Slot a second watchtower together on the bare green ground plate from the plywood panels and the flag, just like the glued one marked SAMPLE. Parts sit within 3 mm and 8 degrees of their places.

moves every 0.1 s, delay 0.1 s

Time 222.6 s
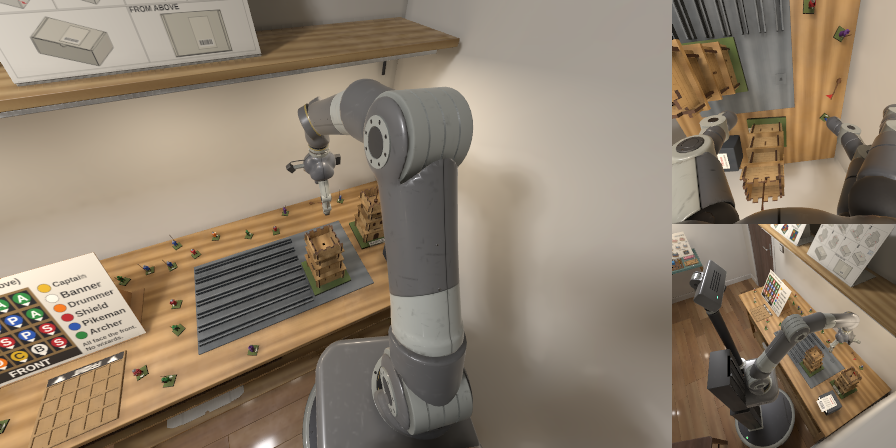C550 R486644407499600509469491595122t500424676i530625657m500569678r470624657e523538316

R497505511504473500500t500508500m500487500
R497506512505473500500t500508500m500488500
R497507512505474500500t500509500m500487498e511505509
R497507512504474500500t500509500m500488494
R498507513504474500500t500510500m500488489
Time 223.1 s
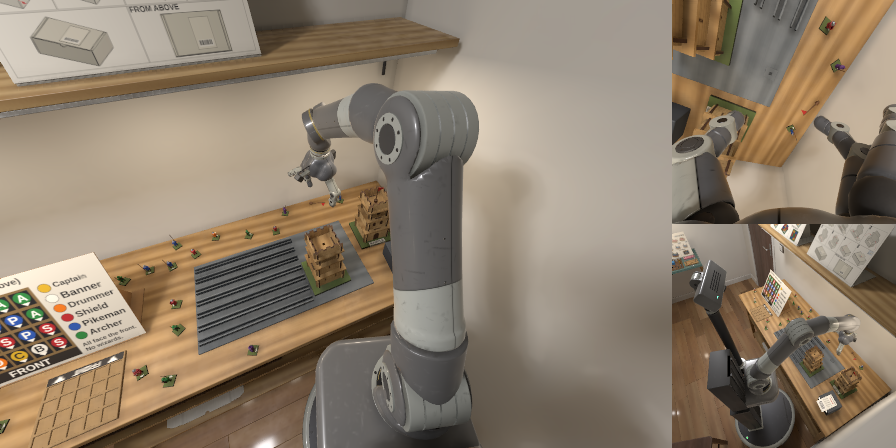C550 R484647412494599514429486569096t500433676i530625657m500553678r470624657e527541321

R497507513505473500500t500510500m500487485
R497508513505473500500t500510500m500489488
R498509513504473499500t500510499m500490493
R498509514504474499500t500511493m500498498
R498510515504474500500t500512488m500496500
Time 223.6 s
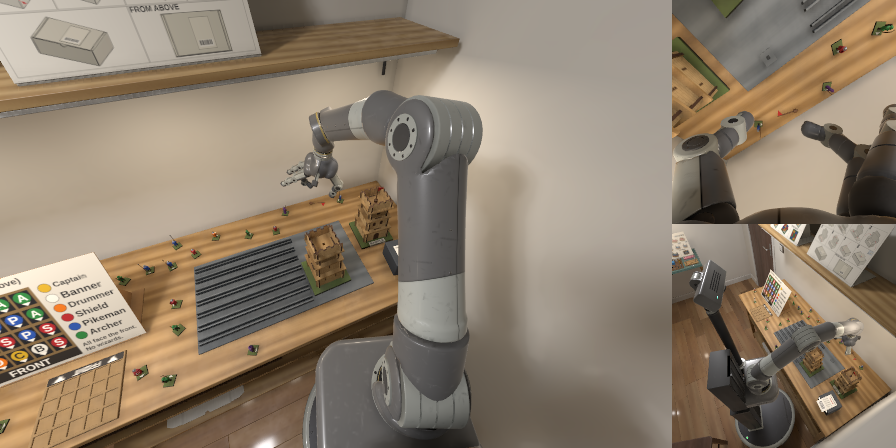C550 R482652421486598517403483517060t500448676i530625657m500531661r470624657e533546328

R499512516504473500500t500512484m500497500
R499514517505473500500t500512487
R498515518505474500500t500509493
R499516519504475500500t500507497
R500518519503478500500t500496504m500498499
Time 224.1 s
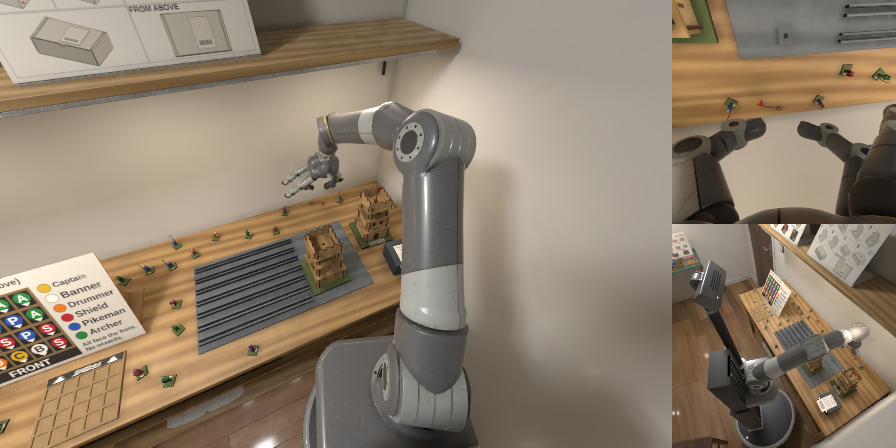C550 R481658429479597515406484470038t500465659i530625657m500527660r470624657e539556338

R502520519503481500500t500496504i500496503m500494498r500496503
R501521518503486501500t500501500i500501500m500501500r500501500
R502521517502490500500t500505498i500501499m500502501
R502521516502492500500m500503501
R502522515502493500500
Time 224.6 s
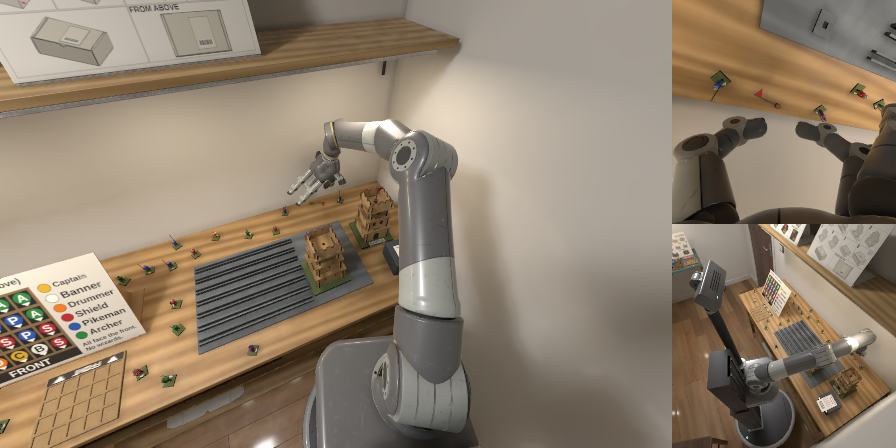C550 R481670440474596511425487436035t500468659i530624657m500526660r470624657e541572348

R502522515502494500500t500502499
R502523515502494500500
R501523514501494500500
R500523513501495500500
R498524512502496500500
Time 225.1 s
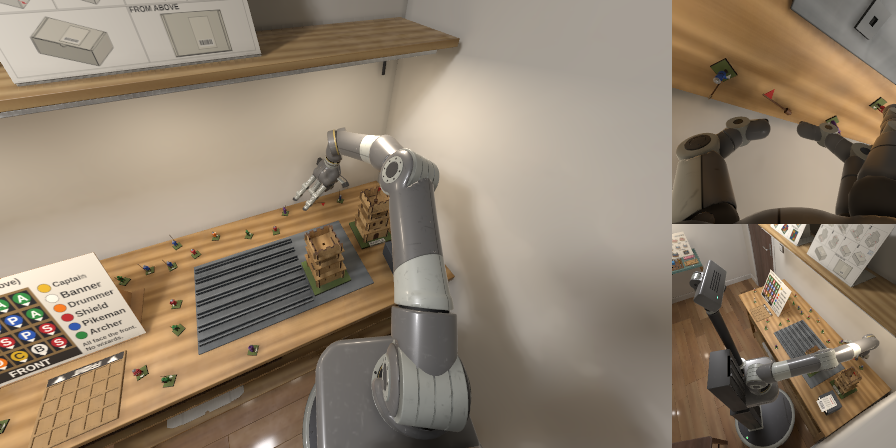C550 R482682447473596510433488427032t500471658i530624657m500526660r470625657e539587355

R498524510501496500500
R497522507501497500500
R496518505
R498509503
hold
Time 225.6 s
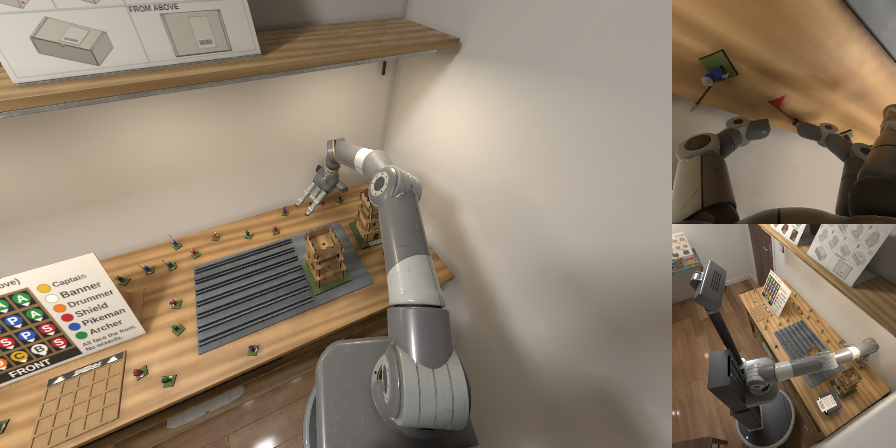C550 R481695453472596509439489422032t500471658i530624657m500526660r470625657e534600359

R500500500
hold
R500501500
R499505501
R497510501
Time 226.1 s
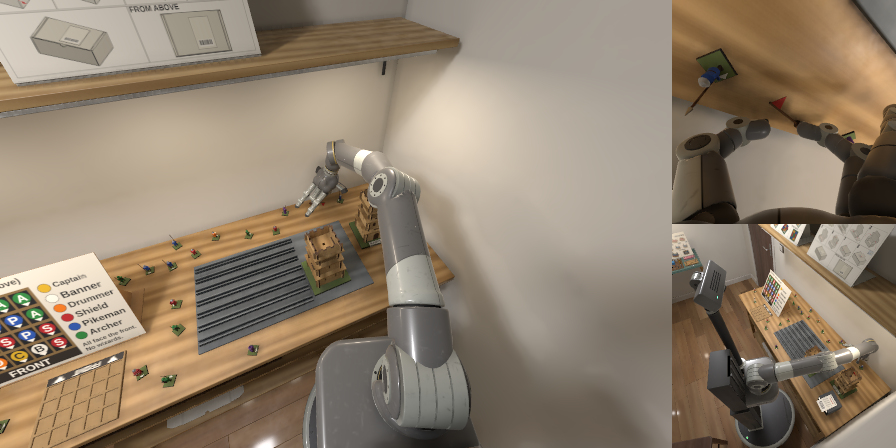C550 R481696453472596509438490422032t500471658i530624657m500526660r470625657e534600359

R495513501
R496513501
R497512501
R497510501
R498506499
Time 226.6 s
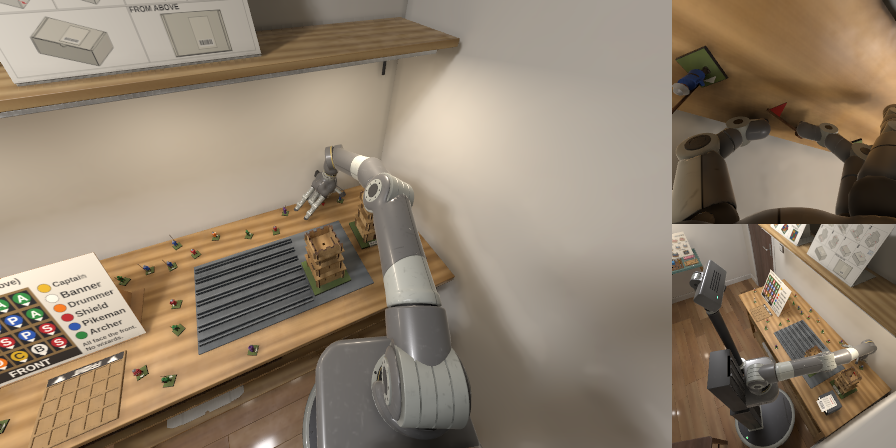C550 R479703454472596509438489422032t500471658i530624657m500526660r470625657e532606360

R499502498500500499500t500504500m500496500
R500501496499500498500t500501500i500499501m500498499r500499501
R499501494498501498500t500503499i500495504m500494498r500494505
R499501492498501498500t500505498i500493506m500490496r500493506
R499501491498501498500t500505498i500492506r500493506
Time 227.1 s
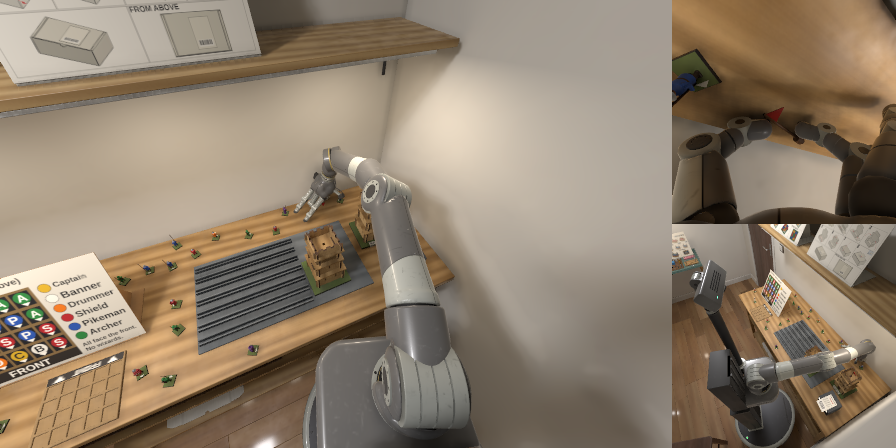C550 R478704452474596508438490422027t500473657i530623658m500524659r470624658e530605360

R498501492498501497500t500507498i500492506m500491496r500492506
R496500492498501497500t500507498i500492506m500492497r500492506
R495499492497502497500t500500502i500509493m500503504r500508493
R495500493t500497502i500511492m500504504
R497500496499500498500t500501501i500506496m500499502r500506496
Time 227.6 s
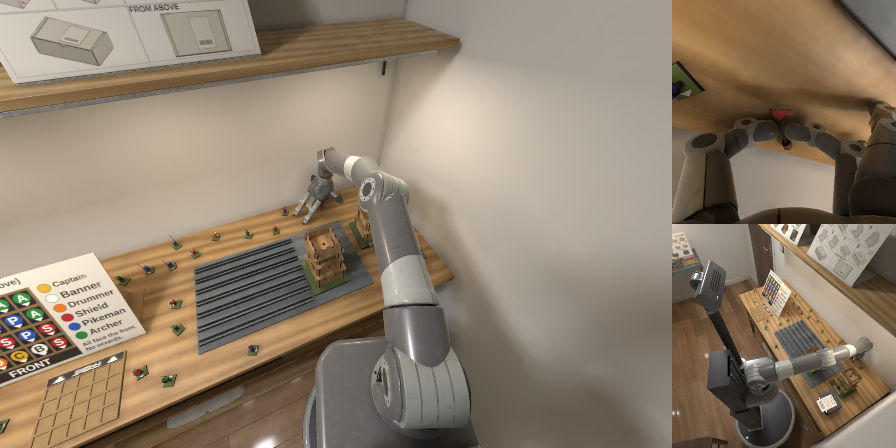C550 R477705448479598505435490424008t500481655i530614665m500512655r470614665e528603359

R500500499499500499500t500501502i500504497m500503502r500504497
R500501500
Rr500502498
Rt500504501m500496501
Rt500505500
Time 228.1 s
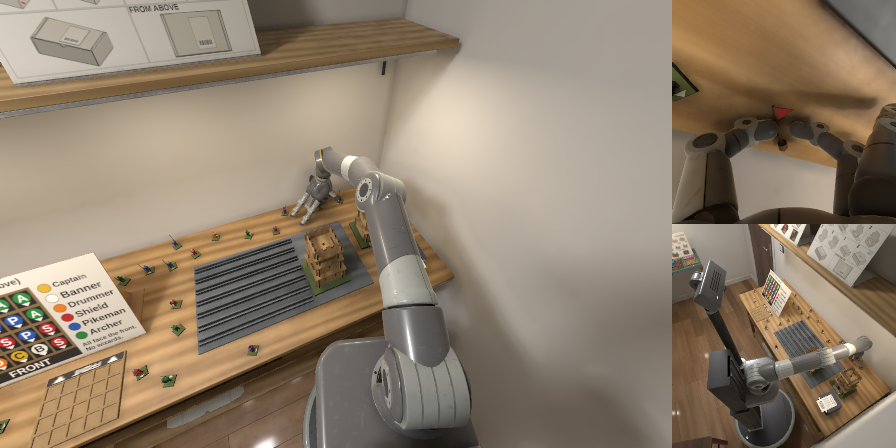C550 R476705447481598504435490425013t500480657i530623658m500517660r470624658e526603359

Rm500495500
Rt500504500m500494499
Rt500503501m500495500
Rt500503501m500495500
Rt500503500
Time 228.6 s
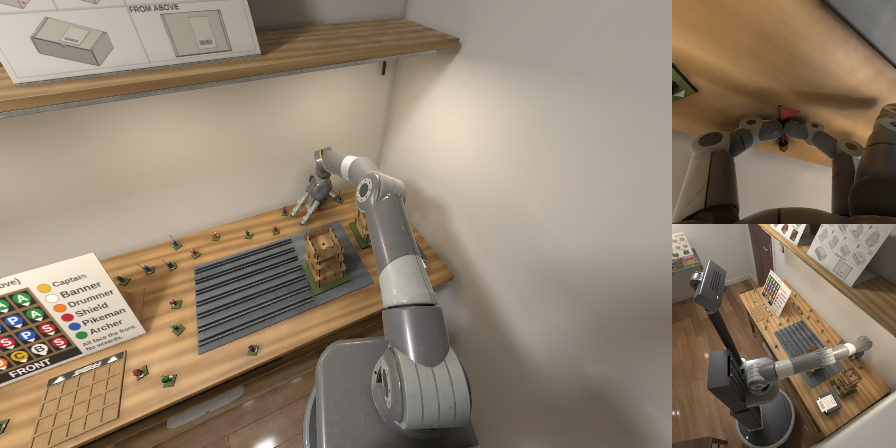C550 R476705447481598504435490425000t500486657i530623658m500509660r470624657e526603359

Rt500504501
Rt500500499m500498499
Rt500501499i500499500m500495497r500496503
Rt500501498i500496503m500494496r500493506
R500500500t500502499i500495504m500494497r500492506
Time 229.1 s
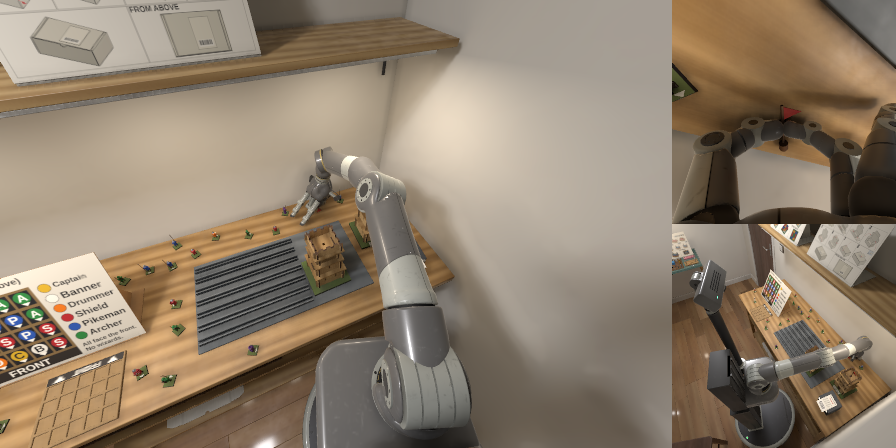C550 R476705447481598504435490425000t500488657i530621660m500507660r470622659e526603359

R500494498i500498502r500493506
R501487496t500503499i500499500r500492506
R502483493i500498501r500492505
R503483490t500502499m500498499r500492505
R502486489i500502498r500494504
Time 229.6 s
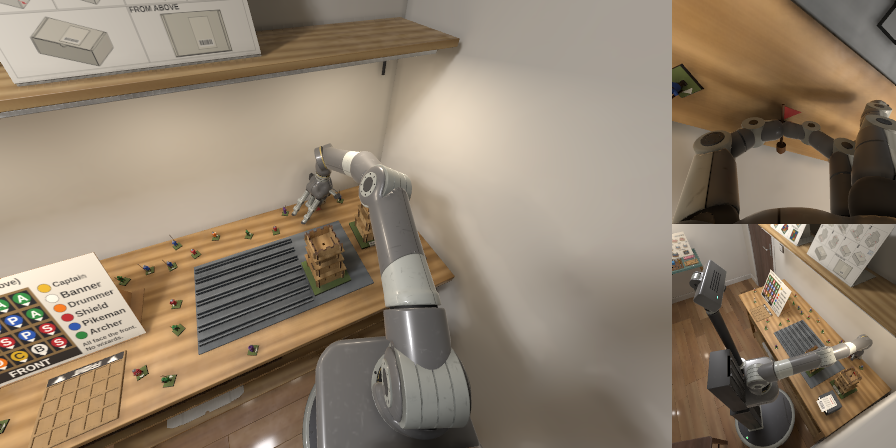C550 R476699444481598504435490425000t500488657i530610669m500506660r470610668e528597358

R502489491i500506496m500497499r500497502
R502495495r500499501
hold
R500500500
hold
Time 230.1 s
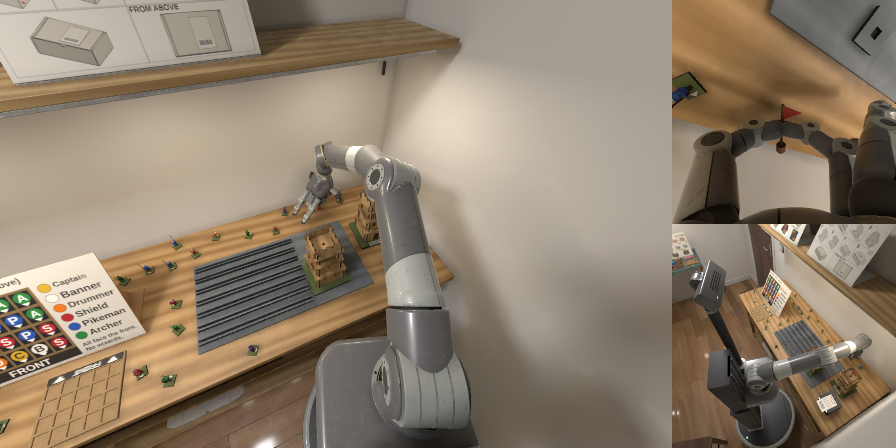C550 R477696441481598504435490425000t500488657i530614666m500506660r470607670e531590356

hold
hold
R499500500e492495497
Re485493497
Re486494497
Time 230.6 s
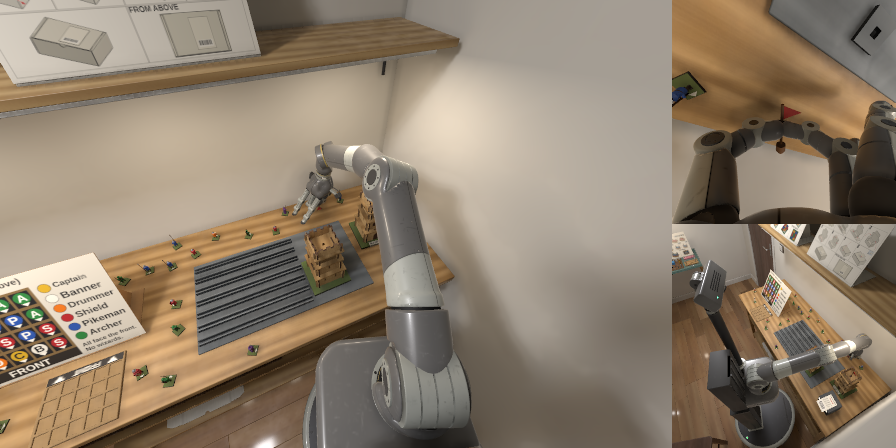C550 R477696441481598504435490425000t500489657i530614666m500505660r470607670e529590356

Re487494496
Re487494496
Re488496497
hold
hold
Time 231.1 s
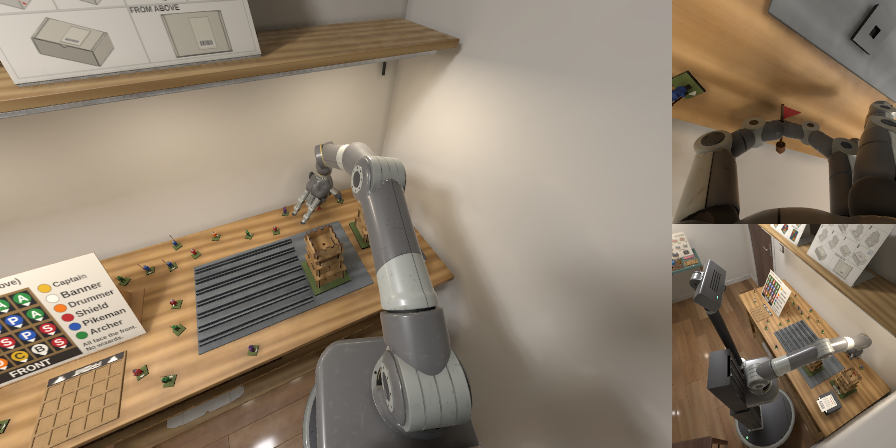C550 R477696441481598504435490425000t500489657i530614666m500505660r470607670e522587354

hold
R498493491
R494486481
R487480470498501499500m500497498
R479480461496502498500
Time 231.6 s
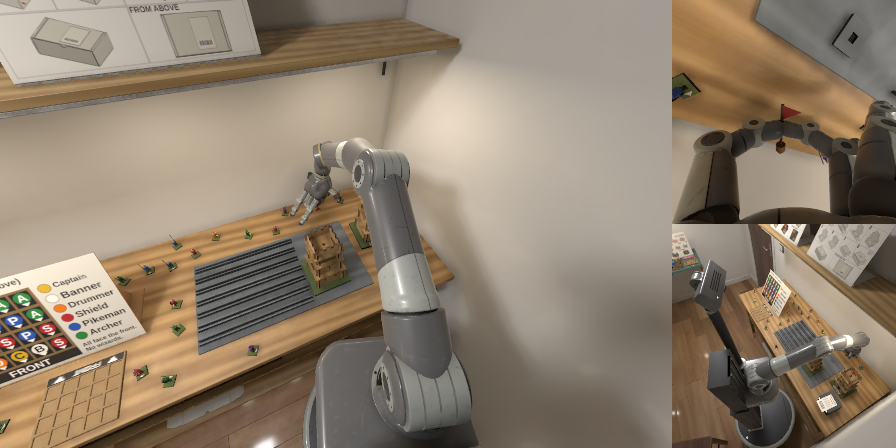C550 R476693437481598504435490425000t500489657i530614666m500505660r470607670e522581352

R472483457494502497500
R468486455493502496500t500502499m500496498r500498501
R466489455493502496500i500499501r500497501
R464492456492502496500
R464494457491503496500t500503499
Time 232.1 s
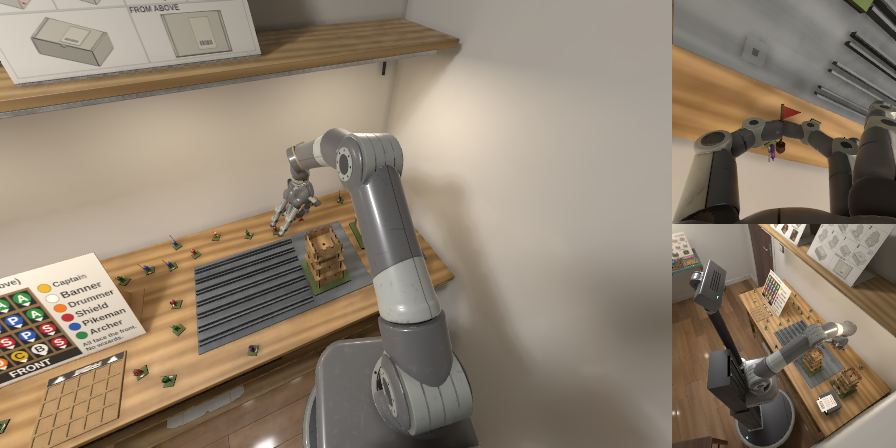C550 R459683411487599494431486429000t500489657i530613666m500505660r470604672e514567343

R463496457491503496500i500501499r500502499e472498489
R463497457491503495500r500503499
R464496456490503495500m500496497
R467497455488504494500i500498501r500499500
R469497455487505493500i500496502
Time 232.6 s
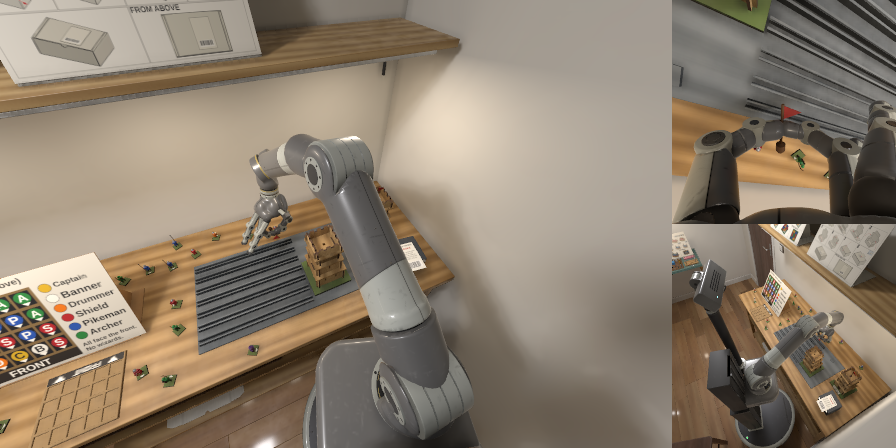C550 R439681386495597477425481436000t500489657i530614666m500505660r470607670e500565336

R470497453486505493500i500496502r500499500
R473497452484506492500i500496502r500502499
R477497451482506491500
R479497450481507491500r500502499
R482497449480508490500
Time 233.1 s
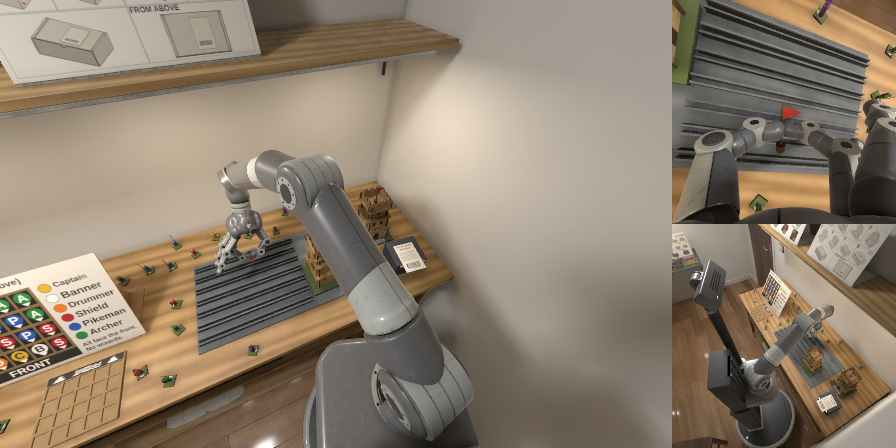C550 R425679361504588453416478450000t500489657i530608669m500505660r470606670e487573334

R485497449478508489500
R488498452478508489500
R491499454477508489500
R493501455477508489500
R493503455478508489500
